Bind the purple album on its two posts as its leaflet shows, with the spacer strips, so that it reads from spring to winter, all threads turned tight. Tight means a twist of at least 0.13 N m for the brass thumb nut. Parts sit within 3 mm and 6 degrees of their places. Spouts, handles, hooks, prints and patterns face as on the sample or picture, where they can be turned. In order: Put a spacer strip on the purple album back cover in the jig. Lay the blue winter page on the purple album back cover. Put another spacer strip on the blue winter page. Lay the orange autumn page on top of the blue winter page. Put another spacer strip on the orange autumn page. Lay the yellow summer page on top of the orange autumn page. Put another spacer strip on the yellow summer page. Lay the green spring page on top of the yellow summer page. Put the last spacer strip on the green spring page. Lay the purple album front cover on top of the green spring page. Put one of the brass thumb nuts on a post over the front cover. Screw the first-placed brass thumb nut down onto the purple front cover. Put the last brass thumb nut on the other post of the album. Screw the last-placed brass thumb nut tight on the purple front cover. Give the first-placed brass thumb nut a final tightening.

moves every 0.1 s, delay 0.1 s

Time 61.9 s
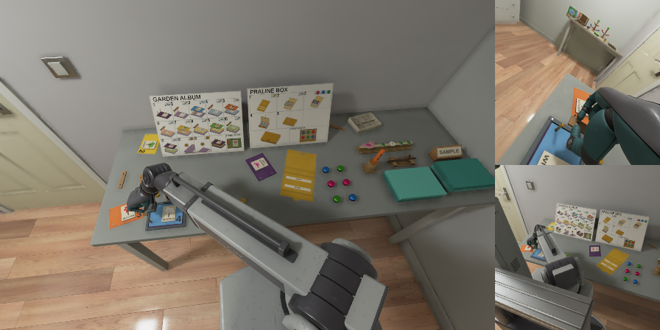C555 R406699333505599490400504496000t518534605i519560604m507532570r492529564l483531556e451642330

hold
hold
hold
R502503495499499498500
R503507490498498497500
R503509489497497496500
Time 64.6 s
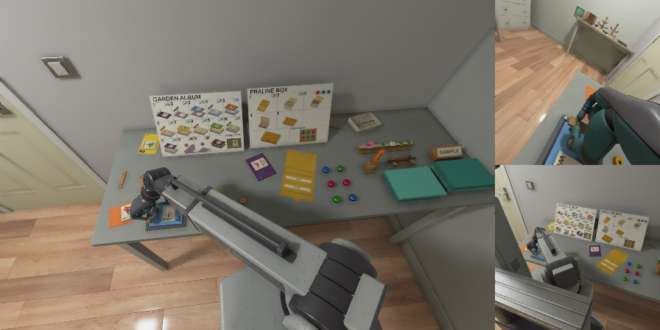C555 R407706328511598483401509490000t518535605i519560605m507532570r492529564l483531556e449648330

R500501500
R501500500
R502500500
hold
R502501501
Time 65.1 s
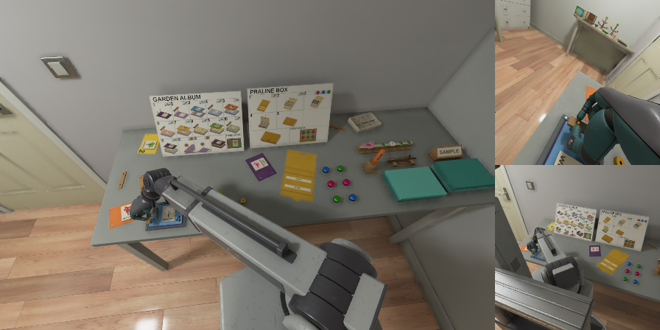C555 R407706328511598483401509490000t517535604i518560605m507532570r492529564l483531556e449648330

R501501502
R500502502
R500505501
R500508500
R501509500
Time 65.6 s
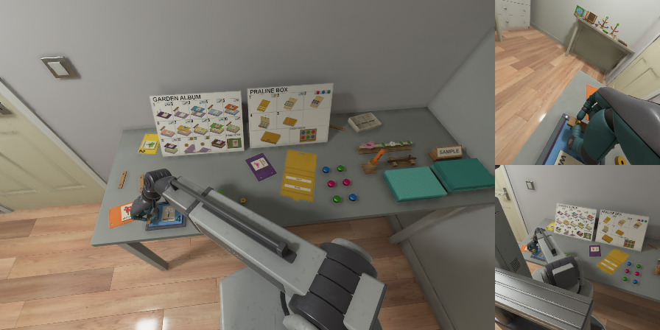C555 R407708329511598483401509491000t517535604i518560605m507532570r492529564l483531556e449650330

R501512500
R501515500
R501517500t501508496
hold
hold
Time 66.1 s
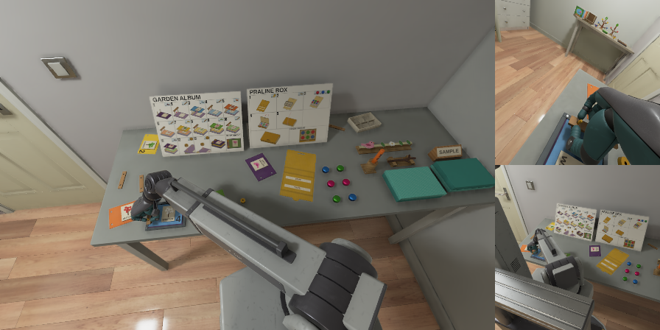C555 R406710329510598483401508491000t518534604i519559599m507532570r492529564l483531556e447652331

hold
R502509500497500499500
R502506500494500498500
R502503500492500498500
R502501501492500499500
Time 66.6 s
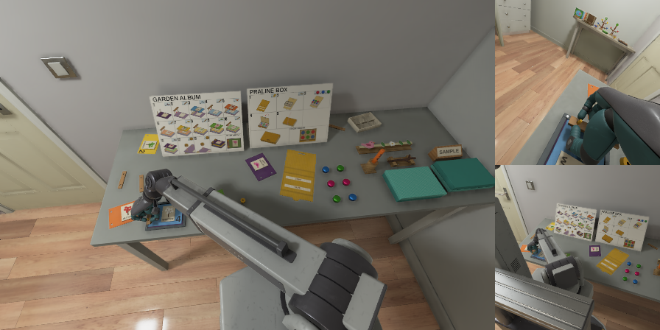C555 R406710329511597477401509490000t518534605i519559601m507532570r492529564l483531556e447652333

R503503500494500499500
R503507500
R502510500
R502512500
R502512500
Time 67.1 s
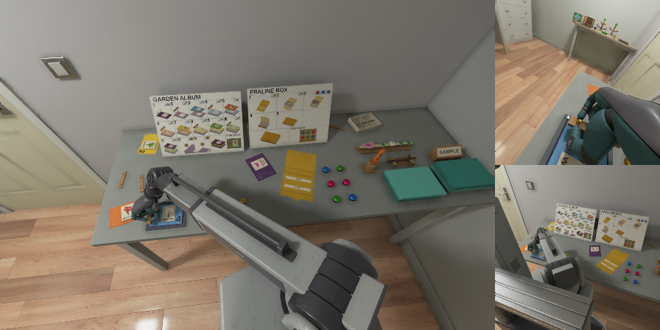C555 R406710328511595472401508490000t518534605i519559600m507532570r492529564l483531556e447653335

hold
hold
R502505500t500505498i500497501
R502500500t499500500i500500501r500499500l500499500
R502500500t500499500i500501500r500500501l500500501
Rr500501500l500501500
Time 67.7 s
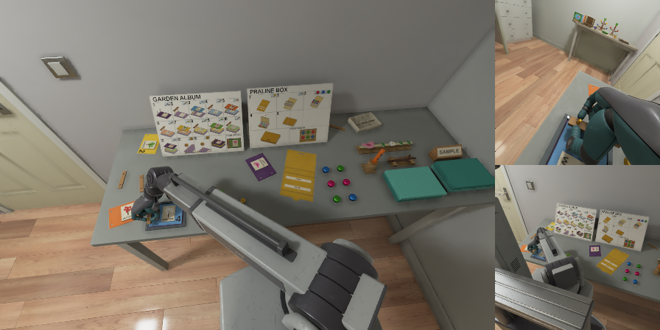C555 R407710328511595472401509489000t518533605i519560601m507532570r492528564l482530556e447653335

Rt500498500i500501500r500501500l500501500
R502499500i500501500r500500499
R501494501t500496501i499503501
R501488501t500503499i499503505m500504517r499502514l500501514
R501481501t500506499i500499504r499502514
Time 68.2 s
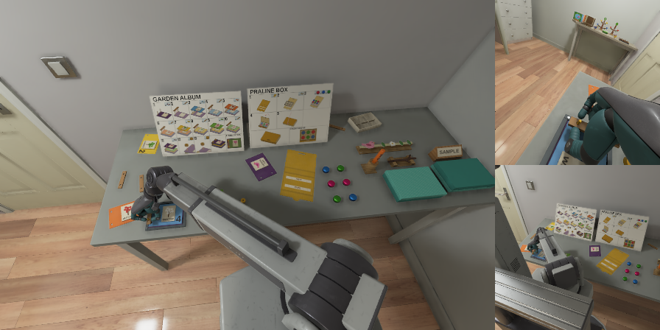C555 R407707328512595472401509489002t518530606i519562602m507533574r492529567l482531559e448651335

R501476502i500498502
R500477510504500502500t500505499i500496500l500501504
R500483519508500504500i500496499
R499496530514499506500i501496499
R498507536517499507500t500501500i501496499
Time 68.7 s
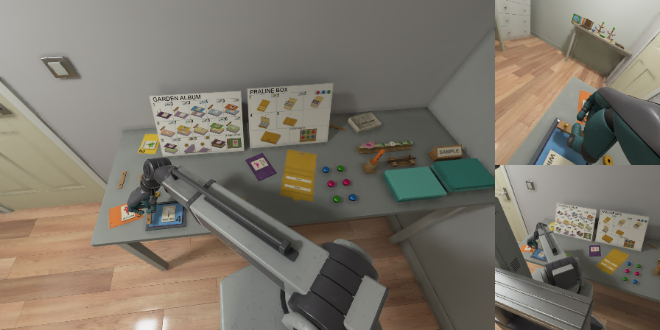C555 R407699335507598483401506490000t518538604i519558603m507536587r491531578l482532570e450643336

R498510533515499507500t500502500i501496499
R499508525512500505500t500503500i500496499
R500505514507500503500t500503500
Rt500503500
hold
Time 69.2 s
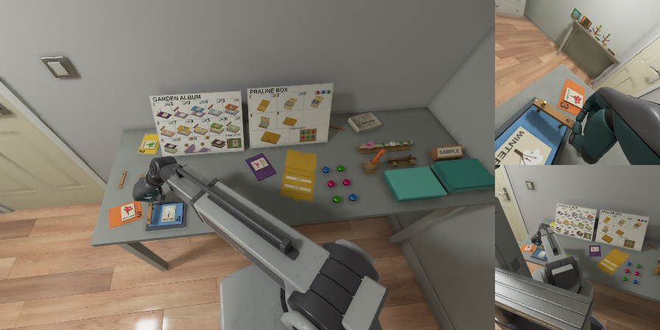C555 R406702346500600500401500489000t518541605i520553603m507536587r491531579l482532570e452646338

R501500501
Rt500503499
Rt500500498i500498499m500500499r500500498l500500499
Rm500498496r500499496l501499497
Rm500498496r500499496l501499496
Rt500501499i500498499m500498496r500499496
Rm500499496r500499496l501500497
Rr500499496
R501503501t500502499i500498499m500500497
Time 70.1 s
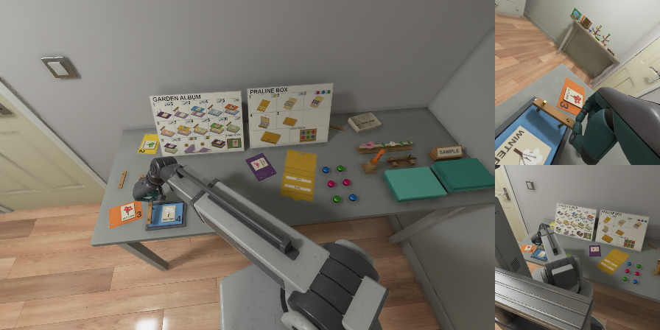C555 R406702346500600500401500489000t517540604i520552602m507534580r492530573l483531564e452646338

R501505501r500500497
R501507501
R501507501
R501507501
R500506501
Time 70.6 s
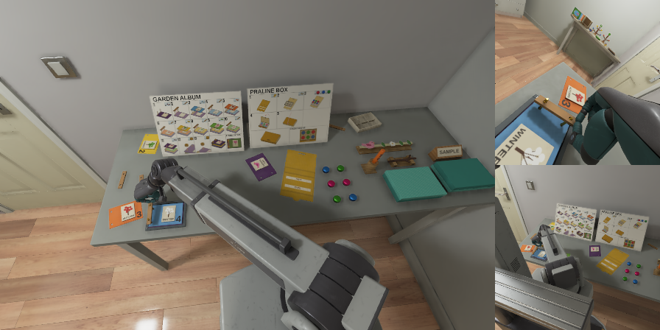C555 R406706346500600500401500489000t517540604i520552602m507534579r492530571l483531563e452649338

R500506501
R501506501
R501506501
R501506501
hold
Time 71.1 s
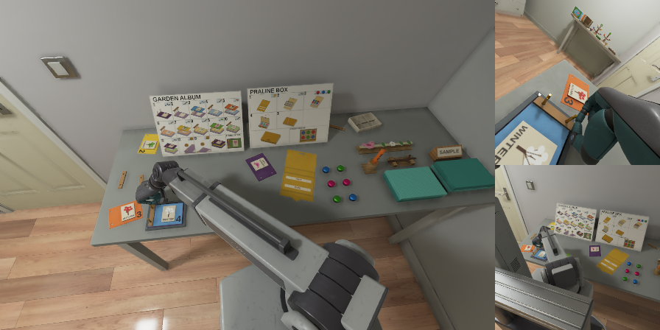C555 R406709346500600500401500489000t517540604i520552602m507534579r492530571l483531563e451651339

hold
hold
R500492500t501500500i500501500r500500499
R499483500500499500500t499491503i498511503m500501503r500500502l500500502
R495477499500498500500t499481504i497523504r500501503
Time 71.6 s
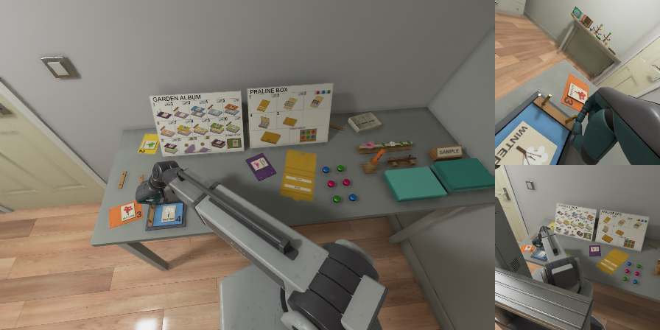C555 R405706346500600500401500489000t518538605i519555603m507534579r492530572l483531564e451649338

R487478498500495500500t498478503i496524503m500501503r499502504l500500502
R473486494500491500500m499501503r500501503l500501502
R460495491500488500500t499493499m499501505r500501503l500501502
R457504490500487500500t500498499r500500503l500501505
R461509491500487500500
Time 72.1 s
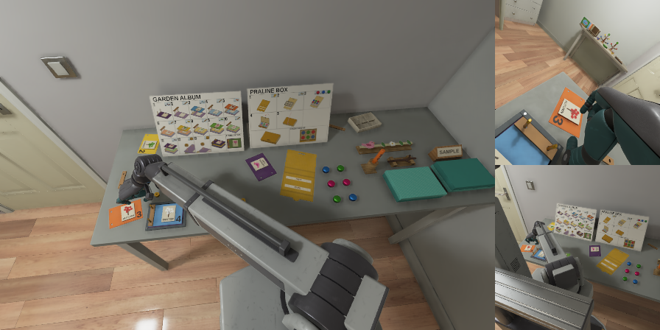C555 R390701342501600501404501473025t516517607i516579606m506536586r492531577l482532568e436645340

R470510493499490500500i500501500
R479509495499494501500
R490506498500497501500r500500499
hold
R501500501
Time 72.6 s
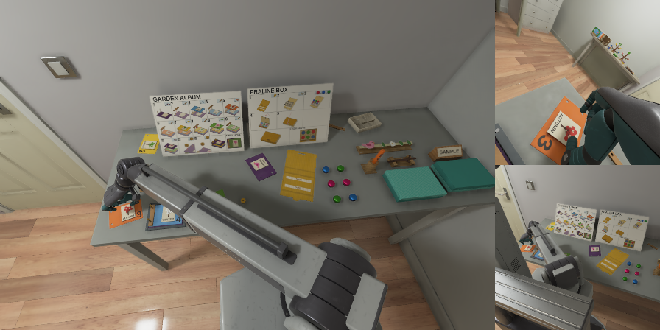C555 R381705340500600500407500463026t516517607i516580606m506536586r491531579l482532570e426648341

hold
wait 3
R500510501
R500520501
R500525500499501500500
R500523500
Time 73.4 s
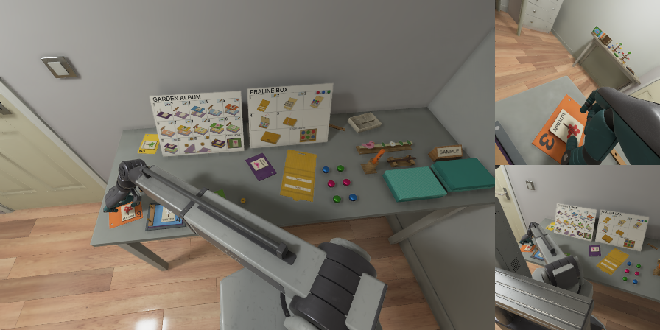C555 R381710340500600500407500463026t516517607i516580606m506536586r491531579l482532570e425654341

R500518501
R501511501
R501505501
hold
hold
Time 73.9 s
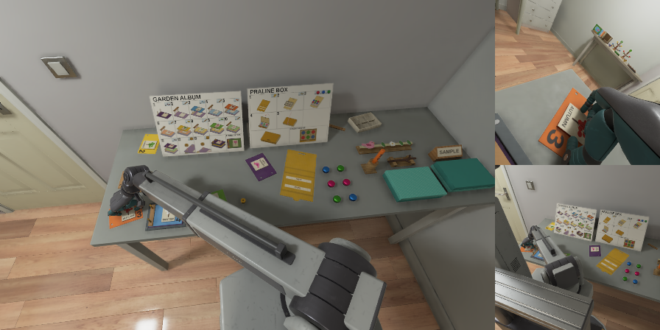C555 R380717340500600500407500464026t516517607i516580606m506536586r491531579l482532570e425659341

R501500501t500499500
R501498501t501501500
Rt501504498
hold
Rt499500500i500499500
Rt500501501i501495499m500500499r500499498l500500499
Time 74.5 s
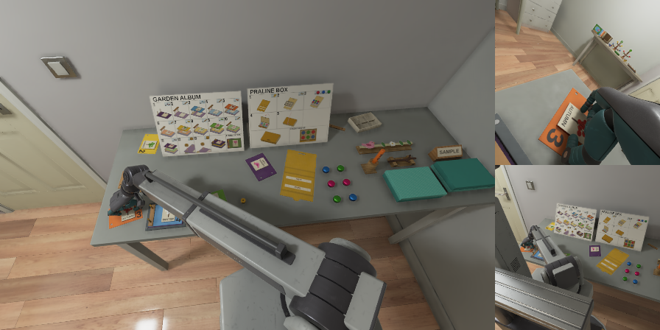C555 R381716340500600500407500464024t517520606i516581606m506536586r491531579l482532570e425658341

Rt500502500i501493498m501499496r500499496l501500497
Rm501498496l501499496
Rt500505499i500495499m500498496r500499496l501499496
Rt500506499m500498496r500499496l501499496
Ri501494499m500499496r500499496l501499496
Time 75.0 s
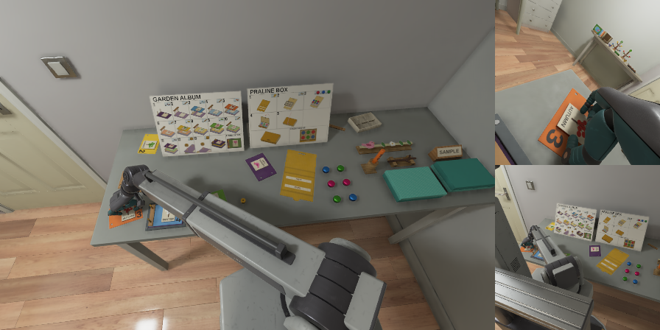C555 R381716340500600500407500464021t516519606i516577605m506534581r492530574l483531565e425658341

Rt501507498m500499496r500499496l501500496
Ri501494498m500499496r500499496l501500497
Rt500507498m500499496r500499496l501500497
Rm500499496r500499496l500500497
R501499500m500499496r500499496
R501497500
R501495501m500500497r500500497l500500499
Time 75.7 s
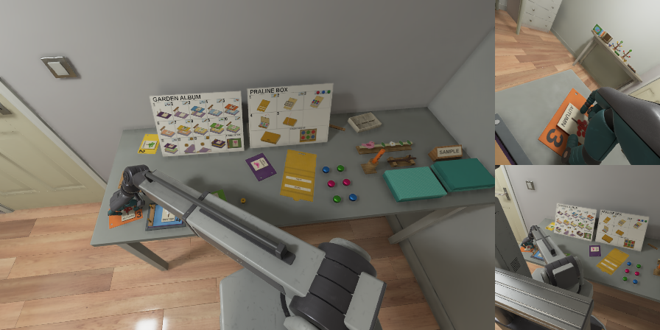C555 R381716340500600500407500464020t517520606i516577605m507532573r492528567l483531558e425658341

R501492501
R501489501
R500487501
R500486501m500501499r500501498
R500491501
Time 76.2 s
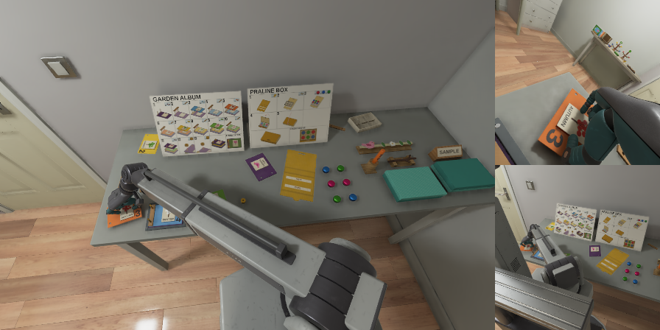C555 R381710340500600500407500464020t516520606i516577605m507532570r492528565l483531556e425653341

R501496501
hold
hold
R509491501500501500500t500507498i501492498
R518480502500503500500t500509498i501491498
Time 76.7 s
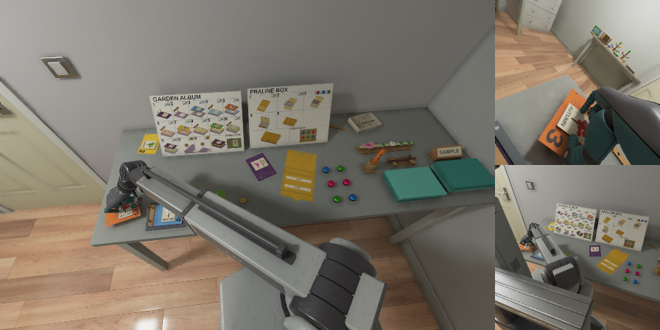C555 R382708340500600500407500464020t516520606i516577605m507533570r492529564l483531556e426651341

R527471503499504500500
R533467504499505500500i501490497
R539469505499507500500t501509497
R542475504499507500500
R546488505498507499500
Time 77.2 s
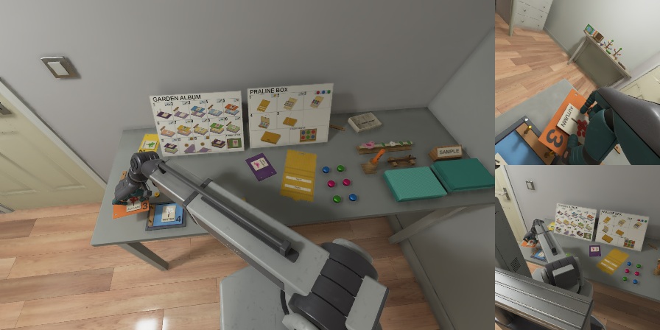C555 R399693341500600499403499474020t517520606i516578605m507533570r492529564l483531556e445639339

R548501505498508499500
R546511505499508499500
R542515505499507499500
R533514504499505499500
R523510503499504499500
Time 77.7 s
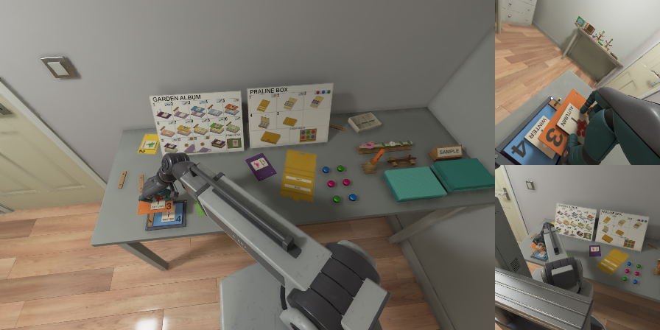C555 R420698343500600496401500486020t517520606i516578605m507533570r492529564l483531556e465642337

R513506502
hold
hold
hold
hold
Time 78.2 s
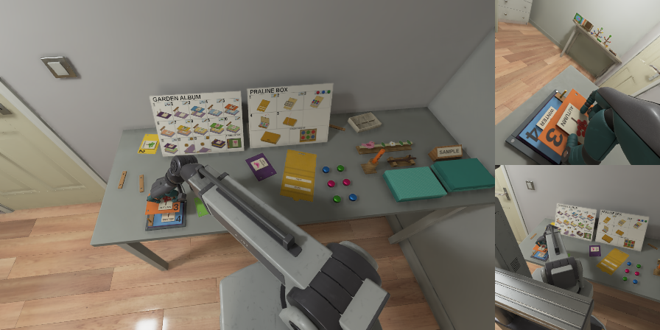C555 R424699343501600496401500488020t517520606i516578605m507533570r492529564l483531556e468643336

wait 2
R501501496t499509497i502490497
R501502491500499501500
R500503488
R500504489
R500505492
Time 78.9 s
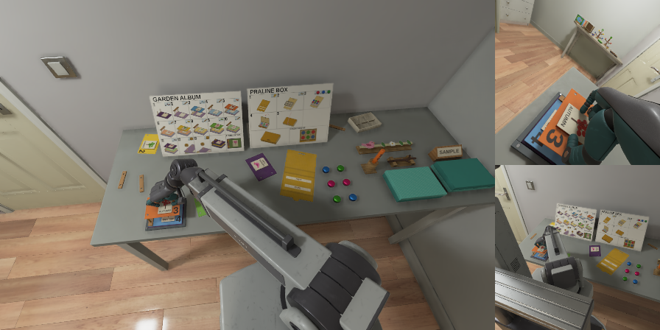C555 R423700339500600496401500487020t516520606i517578605m507533570r492529564l483531556e468644332

R501505494
hold
hold
hold
R500501501500501500500
R500502501500502500500
